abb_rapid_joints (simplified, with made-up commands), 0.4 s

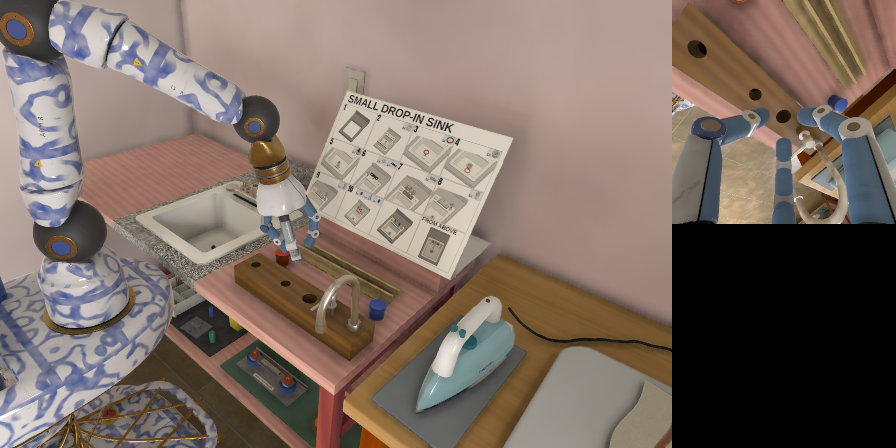R joints 39 -2 -6 121 1 46 28, 337 -281 861, 20 -19 -96, 25 -94 23, 33, tips 0 -25 147, 21 12 147, -21 12 147. Torso joints 329. Base. Camera -183 -779 1340, 68 53 -51, 65 -76 6
MoveAbsJ [39.4,-1.9,-6.4,120.6,0.7,45.5,28.1], v10, fine, tool0;
g_MoveTo 33.1;
Set_thumb [0.0,-24.9,146.9];
Set_index [21.1,12.2,146.6];
Set_middle [-21.3,12.0,146.7];
Set_torso [328.9];
Set_base [0.0,0.0,0.0];

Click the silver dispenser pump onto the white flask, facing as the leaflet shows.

MoveAbsJ [43.1,11.8,-10.5,100.8,2.9,61.7,31.4], v200, fine, tool0;
Set_thumb [0.0,-24.2,146.3];
Set_index [21.2,12.9,146.8];
Set_middle [-21.6,12.2,146.8];
